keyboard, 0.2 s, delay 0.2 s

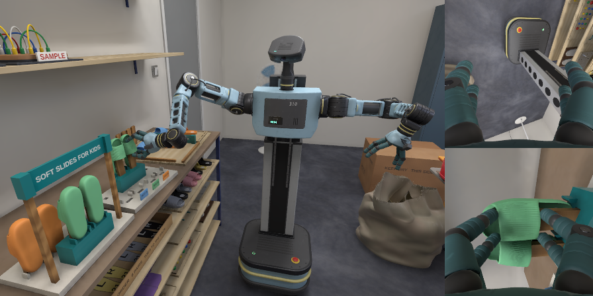R -393 405 1068, -92 25 30, 27 96 1, 52, tips 19 -33 131, 19 34 132, -19 34 131, -19 -34 131. L 664 456 1007, -32 92 22, -92 -36 16, 112, tips 19 66 131, 19 -66 131, -19 -66 131, -19 66 131. Base. Camera 594, -1 37 93, 100 2 0

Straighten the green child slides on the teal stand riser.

R> a1 r3 k1 e1 j1 x16
